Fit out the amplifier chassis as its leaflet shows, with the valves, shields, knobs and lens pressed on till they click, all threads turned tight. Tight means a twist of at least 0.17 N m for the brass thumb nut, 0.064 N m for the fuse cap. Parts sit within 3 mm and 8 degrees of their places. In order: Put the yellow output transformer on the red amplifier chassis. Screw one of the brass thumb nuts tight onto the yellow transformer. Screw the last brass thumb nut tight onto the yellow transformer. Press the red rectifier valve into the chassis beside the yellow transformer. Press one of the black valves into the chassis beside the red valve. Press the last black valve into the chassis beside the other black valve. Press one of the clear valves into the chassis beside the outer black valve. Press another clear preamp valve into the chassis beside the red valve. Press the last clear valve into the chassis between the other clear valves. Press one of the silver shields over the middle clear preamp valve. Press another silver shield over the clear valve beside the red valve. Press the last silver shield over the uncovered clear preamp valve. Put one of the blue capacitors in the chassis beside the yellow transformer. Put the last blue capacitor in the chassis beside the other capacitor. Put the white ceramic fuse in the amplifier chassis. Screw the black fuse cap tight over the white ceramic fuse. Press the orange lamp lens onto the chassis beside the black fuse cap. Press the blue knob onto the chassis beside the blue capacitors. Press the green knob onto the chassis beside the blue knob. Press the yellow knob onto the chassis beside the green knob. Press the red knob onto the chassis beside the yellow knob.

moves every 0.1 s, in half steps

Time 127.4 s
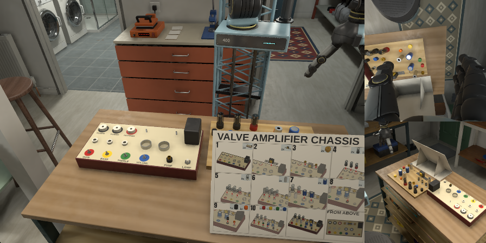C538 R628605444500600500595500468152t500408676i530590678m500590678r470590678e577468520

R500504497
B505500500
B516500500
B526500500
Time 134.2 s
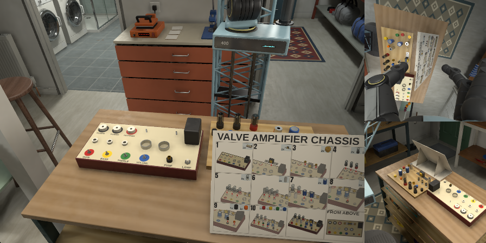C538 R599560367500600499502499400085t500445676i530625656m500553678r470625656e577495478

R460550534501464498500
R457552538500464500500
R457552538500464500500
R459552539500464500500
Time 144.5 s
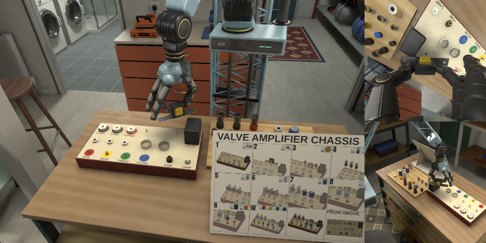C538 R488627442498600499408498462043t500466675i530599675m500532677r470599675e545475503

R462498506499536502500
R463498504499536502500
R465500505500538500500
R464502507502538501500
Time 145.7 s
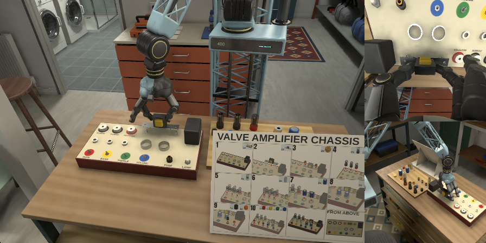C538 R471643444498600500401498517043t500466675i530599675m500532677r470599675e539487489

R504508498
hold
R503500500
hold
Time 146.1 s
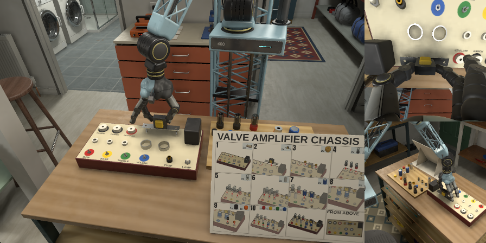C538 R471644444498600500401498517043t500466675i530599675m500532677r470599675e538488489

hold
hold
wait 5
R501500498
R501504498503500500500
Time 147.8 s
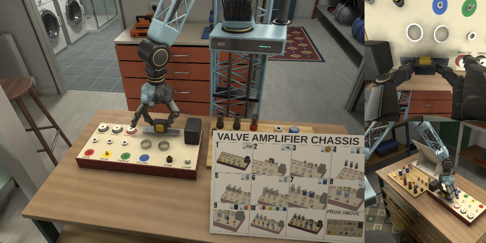C538 R471649444498600501401498516043t500466675i530599675m500532677r470599675e537491486

R501508498
R503508500
R503510500
R503510500
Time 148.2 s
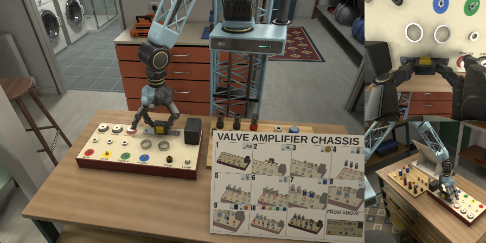C538 R471651444498600501401498516043t500466675i530599675m500532677r470599675e536492485

R501506498
R503502500
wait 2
R503504500t500517495m500473491
R503502500t500501500m500499500
Rt500499500m500500501
R501500498m500500499
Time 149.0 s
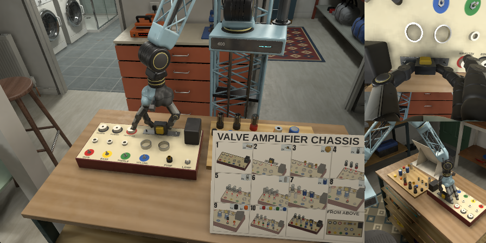C538 R471651444498600501401498516047t500464675i530599675m500534678r470599675e536492485

R501500498t500499500m500499500
R501496498m500500499
R503484500t500496500i500502499m500504500r500502499
R504468498t500492500i500513492m500508500r500513492
R514450498502492501500i500514491r500514491
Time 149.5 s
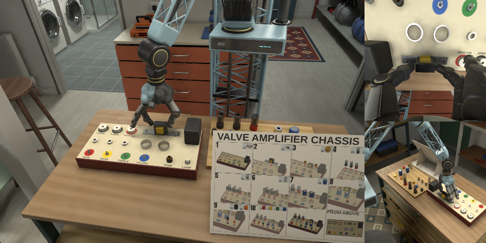C538 R471647444498600501401498516055t500460675i530603673m500538678r470603673e537490487

R524442499502480501500t500496500i500514491m500504500r500514491
R536452500502470501500i500513490r500513490
R543470501501466498500i500511491r500511491
R545486498501464498500i500505496r500505496
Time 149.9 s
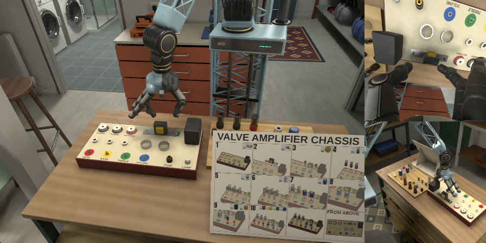C538 R478637444497600501400497497062t500456675i530619662m500542678r470619662e542483493

R544492499500462500500i500505496r500505496
R547496499502462501500i500505496r500505496
R544498499502462501500
R545500498500462500500
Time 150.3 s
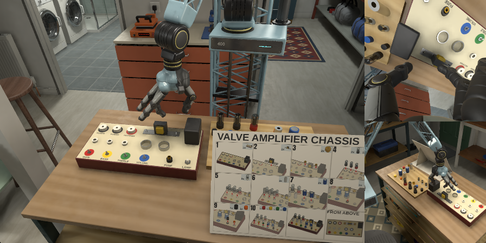C538 R487636444496600500405496469062t500456675i530624658m500542678r470624658e545479497

R546502501500462500500
R546500501500462500500
R547502499501462498500
R544502499501464498500
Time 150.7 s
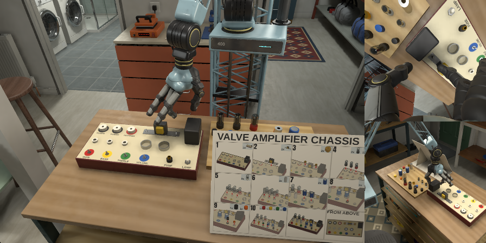C538 R496635444496600499417496444062t500456675i530625657m500542678r470625657e546476501

R544504499500464500500
R544502499500462500500
R547502499500462500500
R544502499500464500500
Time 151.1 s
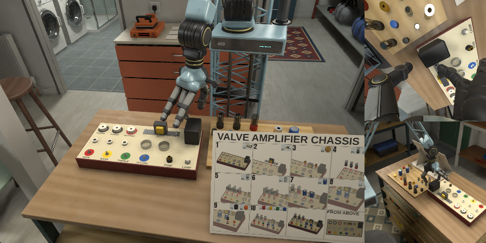C538 R505635444497600498436496423062t500456675i530625657m500542678r470625657e547474504

R544502499500464500500
R546502501500462500500
R544502499500462500500
R545502498500462500500
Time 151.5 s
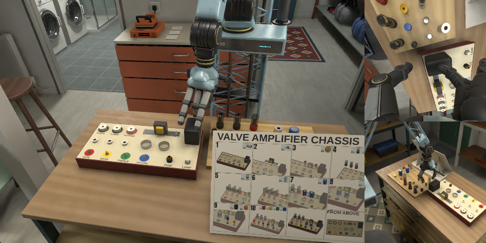C538 R514635444497600496460495409062t500456675i530625657m500542678r470625657e548472506

R544504499501464498500
R546506501501464498500
R544504499500462500500
R545504498500462500500
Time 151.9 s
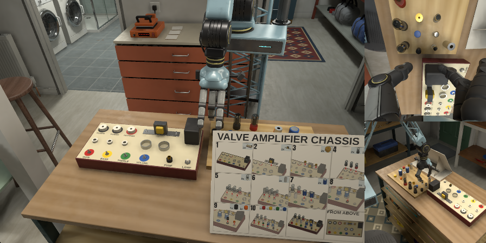C538 R523636444498600496486496401062t500456675i530625657m500542678r470625657e549472507

R547506499500462500500
R546510501500462500500
R544510499500462500500
R545512498501464498500
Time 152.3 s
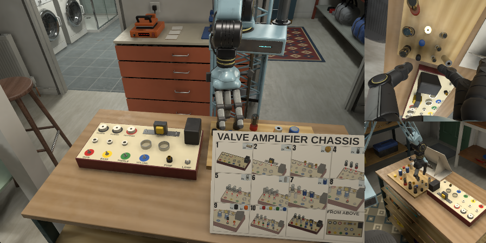C538 R532637444499600495515495401062t500456675i530625657m500542678r470625657e549471508

R545514498501464498500
R544516499498464499500
R546518501498462499500
R546524501500462500500
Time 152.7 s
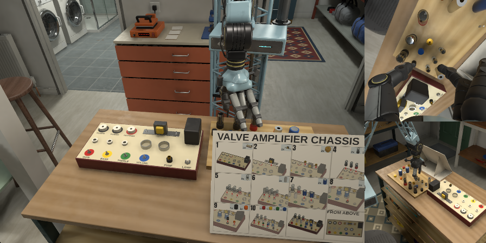C538 R542639444501600495541495409062t500456675i530625657m500542678r470625657e549472506

R544530499500462500500
R545540498501462498500
R541550500500464500500
R534564499500472500500
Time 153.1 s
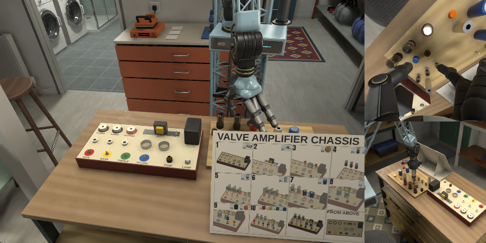C538 R550647444503600496565495424062t500456675i530625657m500542678r470625657e549476500

R527572498500480500500
R514560498
R506542499498496499500
R503522500
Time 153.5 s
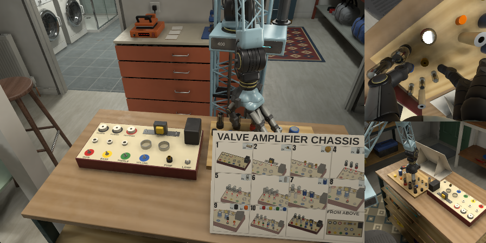C538 R554659444503600496572495430062t500456675i530625657m500542678r470625657e550484490

hold
hold
hold
hold
R501504498
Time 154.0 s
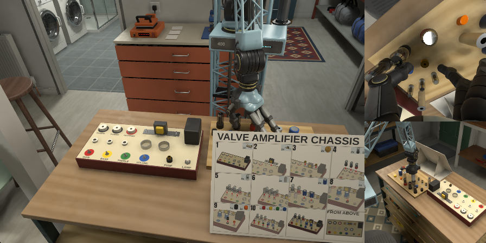C538 R554660444504600495572494430062t500456675i530625657m500542678r470625657e549484489

hold
R501506498
hold
hold
hold
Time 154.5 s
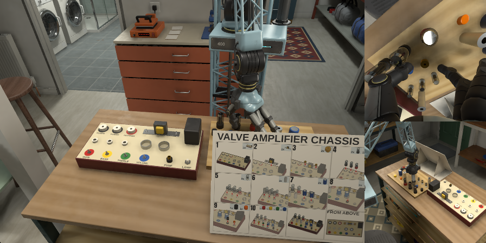C538 R554660444504600495572494430062t500456675i530625657m500542678r470625657e549485489

R501516498503498500500t500503500m500497500
R501530498504496501500t500507500m500493500
R501532498503496500500t500510500m500490500
R503526500t500511500m500489500
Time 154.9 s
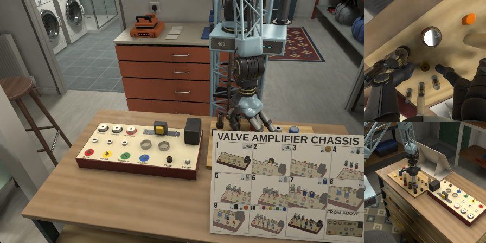C538 R554665444504600497573495432047t500463676i530625657m500534678r470625657e549488486

Rt500511500m500489500
Rt500511500m500489500
Rt500511500m500488500
Rt500501500m500499500
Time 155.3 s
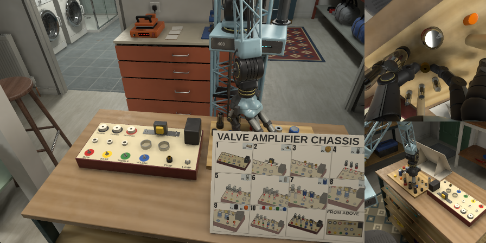C538 R554665444504600497573495432022t500475676i530625657m500521678r470625657e548489485

R501504498t500505498i500497502m500492497r500497502
Rt500511496i500494505m500482493r500494505
Rt500519493i500493506m500471488r500493506
Ri500492506m500474489r500492506
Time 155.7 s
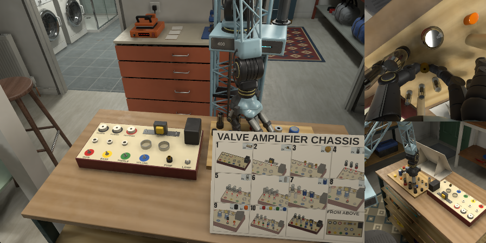C538 R554666444504600497573495432017t500477675i530618662m500518677r470618662e548489485

Ri500492506r500492506
Ri500492506r500492506
Ri500492505r500492505
Ri500492505r500492505
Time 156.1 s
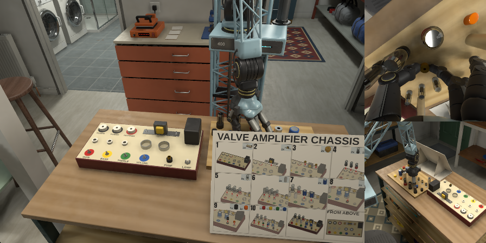C538 R554666444504600497573495432017t500477675i530608669m500518677r470608669e548489485

Ri500492505r500492505
R503500500i500492505r500492505
R503484500i500493504r500493504
R503464500
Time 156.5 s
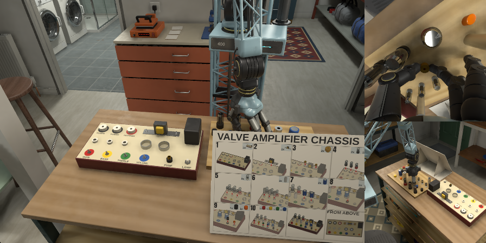C538 R554663444504600497573495432017t500477675i530599675m500518677r470599675e548488486

R501438498
R501420498
R491408498500504500500
R478408498500510500500
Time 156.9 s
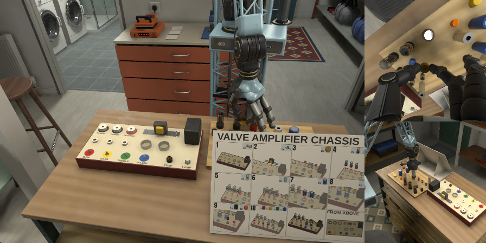C538 R552645444504600496572495431017t500477675i530598675m500518677r470598675e547477499

R451428497502522501500
R428452494503532500500
R415476491501536498500
R413490494500538500500
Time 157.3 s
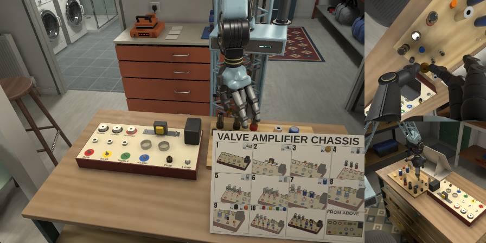C538 R537636444503600496555495416017t500477675i530598675m500518677r470598675e543472509

R413498494500538500500
R415502494502538501500
R417502495502536501500
R415502494499536502500
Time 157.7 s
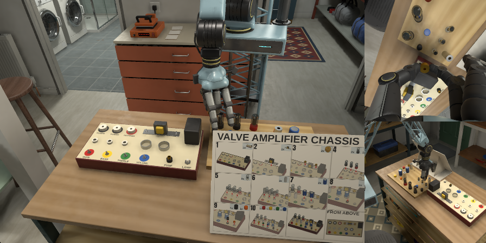C538 R518635443502600496530495405017t500477675i530598675m500518677r470598675e538472510

R414502495499536502500
R414500495500538503500
R417500495502538501500e464514500
R417504492500536500500e461518494
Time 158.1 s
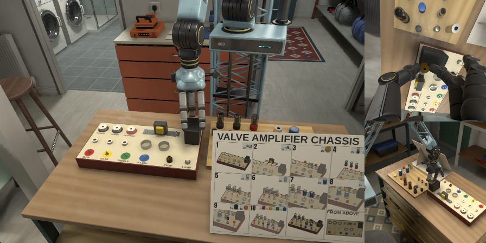C538 R500635442501600496502495400017t500477675i530598675m500518677r470598675e533474509

R418522494499534502500e452526487
R427540495499532502500
R456560498500520503500
R486570499
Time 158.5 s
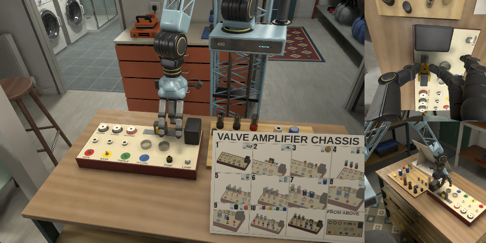C538 R487644442500600495484496401017t500477675i530598675m500518677r470598675e526481504

R502558497
R504536498
R503518500500500500500
R503512500
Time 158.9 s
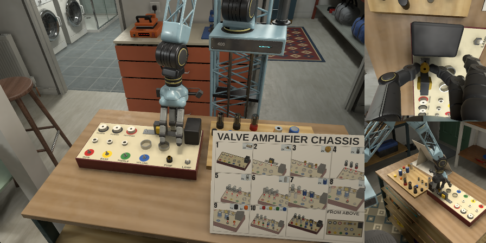C538 R487651442500600496484496401017t500477675i530598675m500518677r470598675e524485498

hold
R503504500
hold
hold
hold
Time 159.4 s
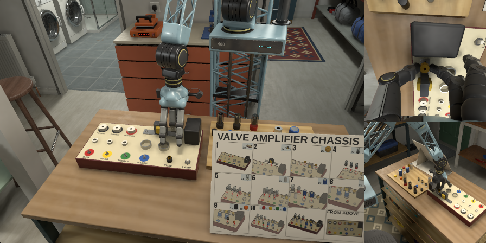C538 R487651442500600495484495401017t500477675i530598675m500518677r470598675e524486498

hold
hold
R501500498
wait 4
R500504497
R498508496
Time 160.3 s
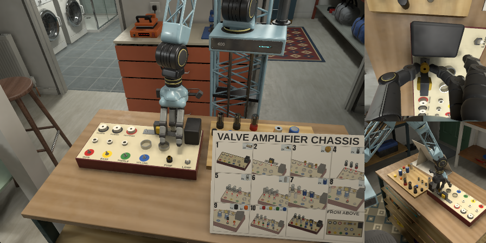C538 R487651442500600495484495401017t500477675i530598675m500518677r470598675e523486498

R498508496
R500508497499500502500
R501510498
R503512500
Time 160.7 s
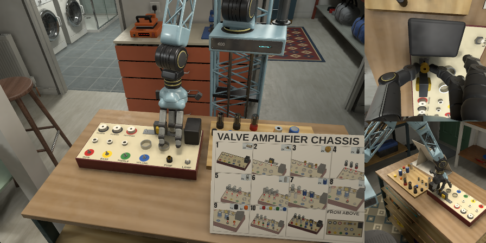C538 R486653441499600495484495401017t500477675i530598675m500518677r470598675e523487497

R501512498
R503502500
hold
hold
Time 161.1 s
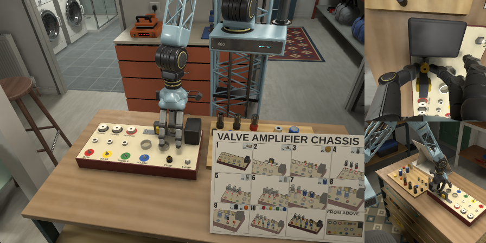C538 R486653441499600495484495401017t500478675i530598675m500518677r470598675e523487497

R501502498
hold
hold
R503502500
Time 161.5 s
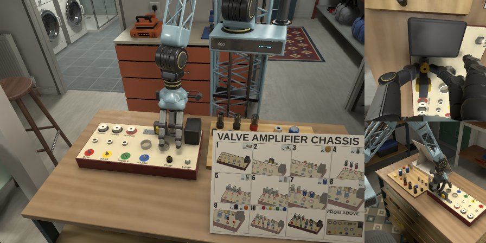C538 R486653441499600495484495401017t500478675i530598675m500518677r470598675e523487497

R503500500
R503498500
R501496498
R501494498
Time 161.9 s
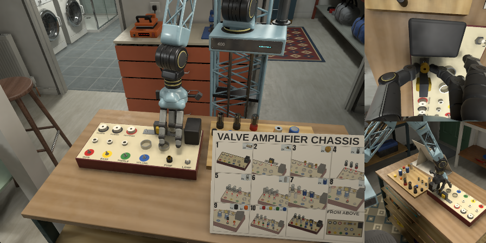C538 R486652441499600495484495401017t500477675i530598675m500518677r470598675e523487498

hold
hold
hold
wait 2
R504502498
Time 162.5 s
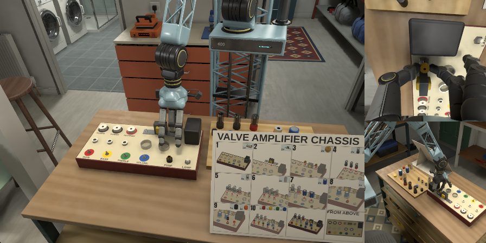C538 R486652441499600495484495401017t500477675i530598675m500518677r470598675e523486498

R506506499503500500500
R506510499
R504512498
R503512500
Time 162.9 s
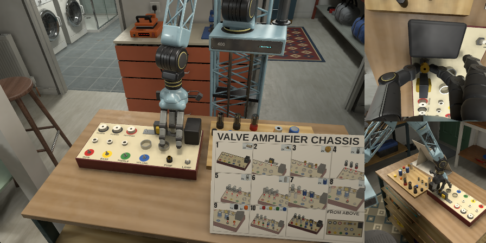C538 R487653441499600496484496401017t500477675i530598675m500518677r470598675e523487497

R503512500
R503512500
R503512500
R501510498
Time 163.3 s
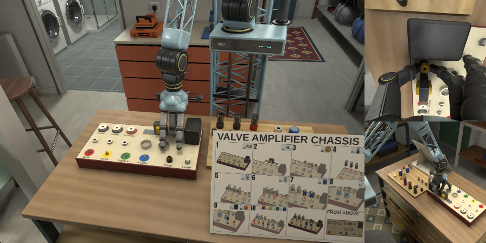C538 R487655441499600496484496401017t500478675i530598675m500518677r470598675e523488496

R501510498
R501508498
hold
R501502498
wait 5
R500504500t500509497m500487495
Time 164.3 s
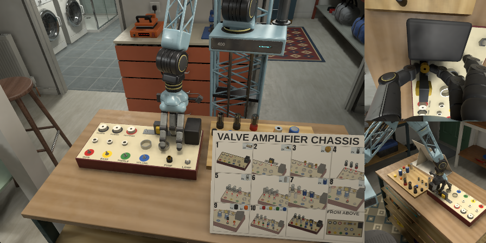C538 R487656441499600496484496401017t500478675i530598675m500518677r470598675e523489495

R500504500497500500500t500499500m500499500
Rm500501500
R503506500
R514506498t500499500
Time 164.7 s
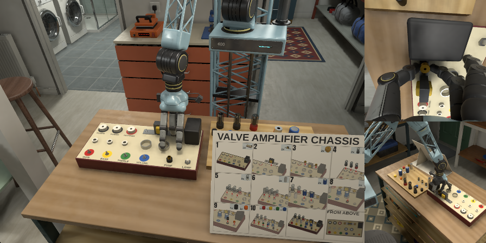C538 R487656441499600495484495401021t500476675i530598675m500521677r470598675e522488496

R526504500m500500499
R526502513t500498500
R518502522t500499500
R499502517t500501500
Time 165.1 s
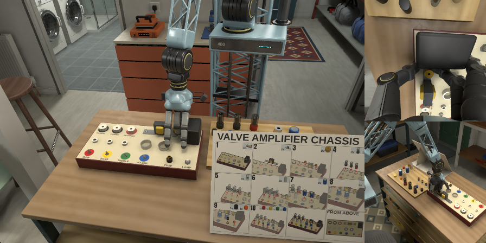C538 R491656444499600494484494401027t500475675i530599675m500525678r470598675e524487496

R485504506
R473504504m500494499
R467504509m500493499
R468504518m500490498
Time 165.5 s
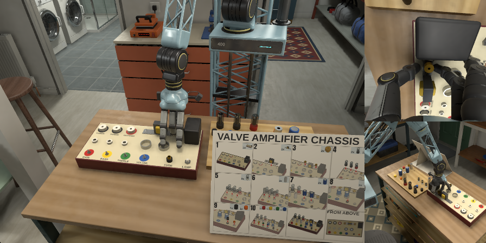C538 R485656444499600494484494401030t500476675i530598675m500529679r470598675e521488497

R475504516m500487497
R481504479m500485496
R489502443m500486496
R506502448i500503498m500496498r500503498
